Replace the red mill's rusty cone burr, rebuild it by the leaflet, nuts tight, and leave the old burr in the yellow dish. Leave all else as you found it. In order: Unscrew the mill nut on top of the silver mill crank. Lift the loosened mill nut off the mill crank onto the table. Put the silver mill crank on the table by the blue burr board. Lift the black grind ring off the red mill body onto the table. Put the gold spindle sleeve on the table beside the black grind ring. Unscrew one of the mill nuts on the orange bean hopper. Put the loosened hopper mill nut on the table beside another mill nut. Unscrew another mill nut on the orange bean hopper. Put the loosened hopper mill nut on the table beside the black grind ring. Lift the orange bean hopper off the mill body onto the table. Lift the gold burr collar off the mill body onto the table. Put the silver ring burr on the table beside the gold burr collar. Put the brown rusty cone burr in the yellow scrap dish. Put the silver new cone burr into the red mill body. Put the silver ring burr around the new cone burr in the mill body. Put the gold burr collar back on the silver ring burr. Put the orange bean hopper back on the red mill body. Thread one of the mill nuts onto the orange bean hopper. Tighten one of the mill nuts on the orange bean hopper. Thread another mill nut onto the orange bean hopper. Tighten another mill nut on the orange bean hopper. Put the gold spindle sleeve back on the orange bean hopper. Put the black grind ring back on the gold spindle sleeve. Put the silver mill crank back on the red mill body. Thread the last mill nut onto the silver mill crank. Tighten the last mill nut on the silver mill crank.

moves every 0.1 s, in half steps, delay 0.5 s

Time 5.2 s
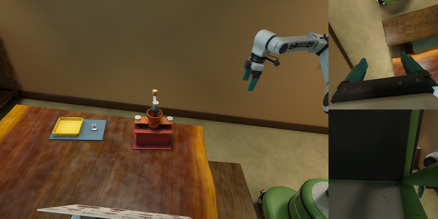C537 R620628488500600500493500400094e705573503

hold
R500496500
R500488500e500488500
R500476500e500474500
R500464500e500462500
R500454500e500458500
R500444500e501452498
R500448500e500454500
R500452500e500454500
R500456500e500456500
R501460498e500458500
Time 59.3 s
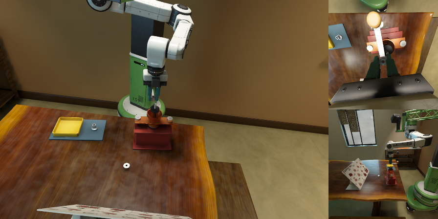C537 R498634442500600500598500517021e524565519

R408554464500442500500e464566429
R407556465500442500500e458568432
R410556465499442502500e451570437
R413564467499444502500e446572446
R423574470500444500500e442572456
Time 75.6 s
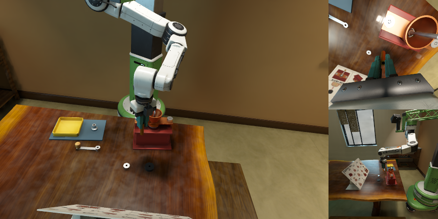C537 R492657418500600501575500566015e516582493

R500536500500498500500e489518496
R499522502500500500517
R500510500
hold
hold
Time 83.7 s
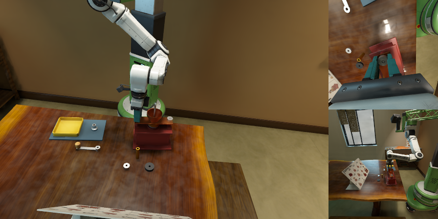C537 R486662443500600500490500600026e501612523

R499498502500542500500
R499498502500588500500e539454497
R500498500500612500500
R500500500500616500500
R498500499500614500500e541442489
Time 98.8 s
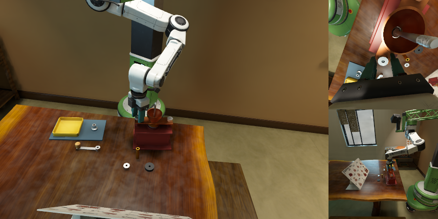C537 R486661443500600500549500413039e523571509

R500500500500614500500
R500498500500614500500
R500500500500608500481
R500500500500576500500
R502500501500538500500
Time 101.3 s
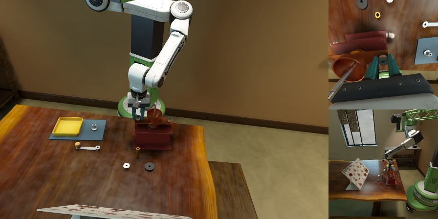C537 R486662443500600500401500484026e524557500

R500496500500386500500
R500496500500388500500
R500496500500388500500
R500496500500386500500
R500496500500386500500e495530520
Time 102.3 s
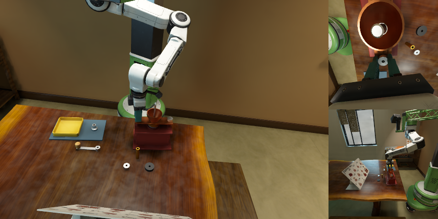C537 R486661443500600500542500409026e523572510

R500496500500386500500e486538517
R500496500500388500500
R500496500500388500500
R500496500500386500500
R500496500500386500500
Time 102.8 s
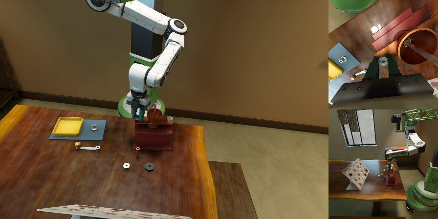C537 R486661443500600500599500489026e519583516

R499496502500388500500e473548515
R499498502500388500500
R499498502500388500500
R498500499500386500500e463552509
R500500500500386500500
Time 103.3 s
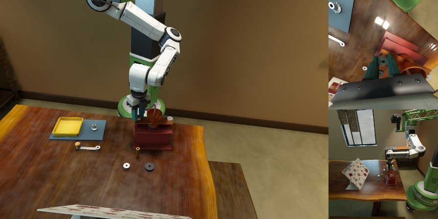C537 R486661442500600500561500579026e514596520

R500498500501394498500
R499498502501428498500
R500498500500464500500
R500498500500488500500
hold
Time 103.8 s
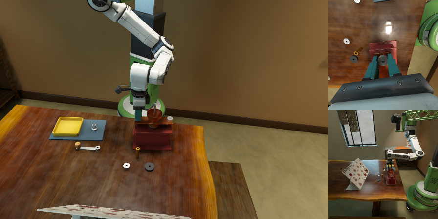C537 R486661443500600500464500593026e504609523

hold
R500500500
hold
hold
R498478499e512486495
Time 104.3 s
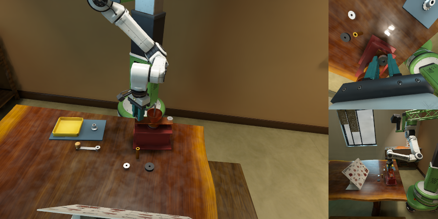C537 R486660443500600500427500568026e500614523

R495460493500506500500e530466487
R486466476500524500500e541454468
R474488457500546500500e534462448
R463510440500576500500e524468429
R456524429500600500500e517468413
R454534423500612500500e511468407
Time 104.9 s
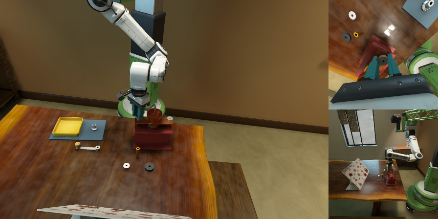C537 R486656442500600500428500570026e503611522

R454540423499614502500e496480410
R456548429499614502500
R460558438497614501500
R467572449497614501500
R475582458498614499500e480496442
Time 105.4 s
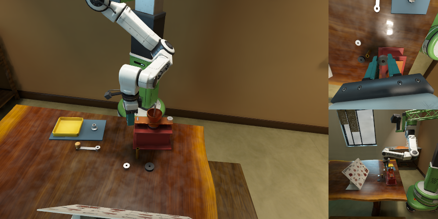C537 R476659427501600501491499600026e509602502

R484590472498606499500e477502455
R492592486500592500500e477510468
R498580496499558502500e478518485
R500562500499524502500
R502538501498506499500
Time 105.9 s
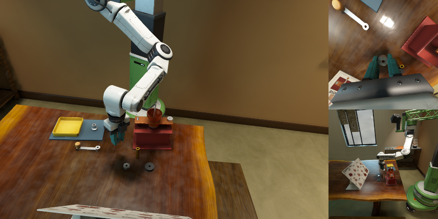C537 R466676411500600500581500558026e504600483

R499524502498500499515
R500510500
R502504501500500500500
hold
hold
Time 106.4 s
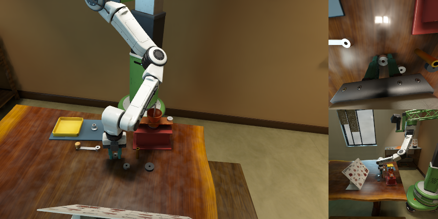C537 R465694409500600500599500517026e498603478

hold
hold
hold
R500474500
R500446500500502500500
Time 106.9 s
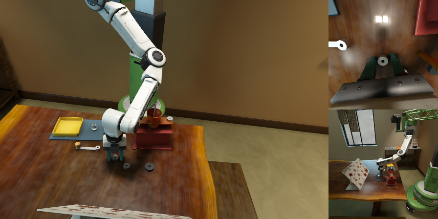C537 R465696409500600500599500517041e498604478

R500416500500514500500
R502400504500530500500e538444498
R510392506500550500500e544430500
R518392513502566501500e544424504
R527394518502576501500
R537400524503578499500
R549408530500578500500
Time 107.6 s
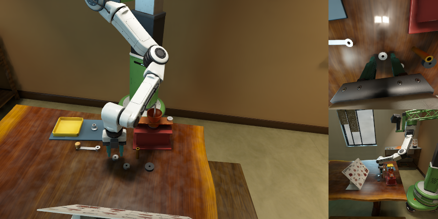C537 R465683409500600499599500510041e504596479

R557414537500578500500
R568424543500576500500
R574434547502576501500e534432565
R580446553502578501500
R584454555500578500500
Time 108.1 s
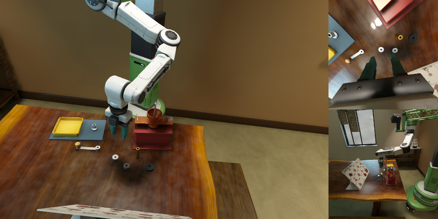C537 R472656414500600500587500450041e515577484

R586460556500578500500
R590462556501578498500
R592472557501578498500
R589484558500576500500e502476573
R582512554500574500500e499494559
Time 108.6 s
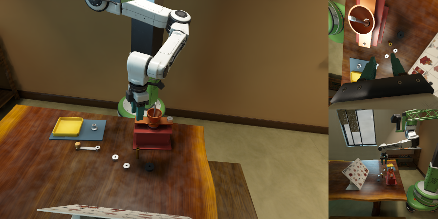C537 R491638426500600500534500406041e524562502

R571542545500570500500e497512542
R548568529500558500500
R527578518500542500500
R509566508500522500500
R503544502501508498500
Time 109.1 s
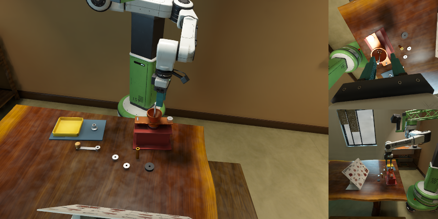C537 R515631440500600500466500406041e525555522

R502520501
R500506500
hold
hold
hold
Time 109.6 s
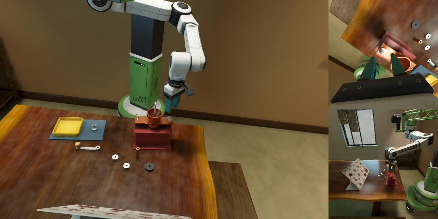C537 R524648446499600500433500425041e524564524

R500520500500526500500
R500542500500552500500
R498554499500562500500
R500550500498558499479e497518494
R499536502497538501500
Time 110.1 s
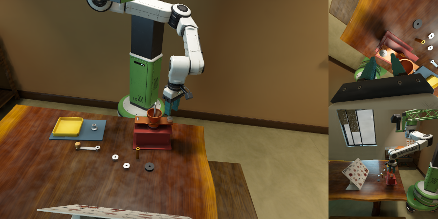C537 R524649446500600501433500426041e524565524

R501520503500514500500
R502508501
R500502500
hold
hold
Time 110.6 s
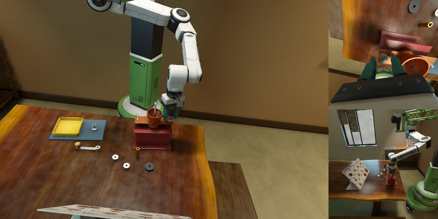C537 R524661446500600500407500462041e523570522

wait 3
R500498500500456500500
R500498500500410500500
R500498500500390500500e497512505
R500498500500388500500
R500498500500388500500
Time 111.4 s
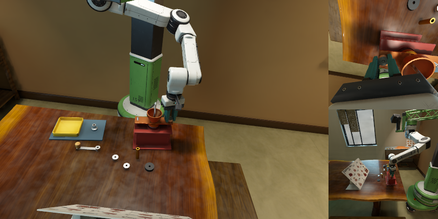C537 R524662446500600500407500463025e523571522

R500498500500388500500
R500498500500388500500e494518506
R500498500500388500500
R500498500500388500500e494516506
R500498500500388500500
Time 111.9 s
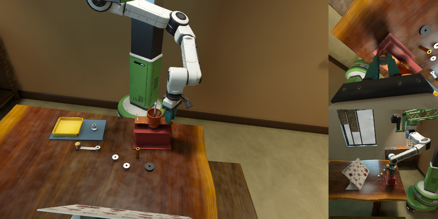C537 R524662446500600500463500407025e522575523

R500498500500386500500
R500498500500386500500e492522507
R500498500500388500500
R500498500500388500500
R500498500500388500500e490526506
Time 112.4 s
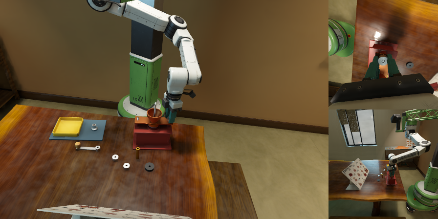C537 R524662446500600500559500419025e520580525

R500498500500388500500
R500498500500388500500
R500498500500388500500e486528504
R500498500500388500500
R500498500500388500500
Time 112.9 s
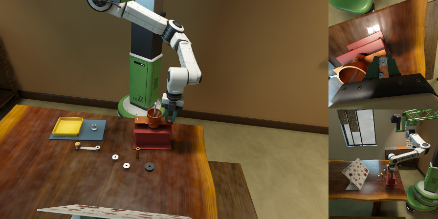C537 R524662446500600500600500508025e518586526

R500498500500388500500e483530502
R500498500500388500500
R500498500500388500500
R500498500500388500500e478534499
R500498500500388500500
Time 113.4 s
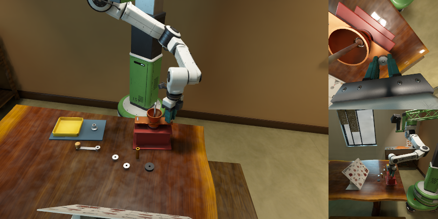C537 R524662446500600500546500589025e514595527

R500498500500394500515e479532497
R500498500500424500500
R500498500500458500500
R500498500500480500500
R497500501500498500500
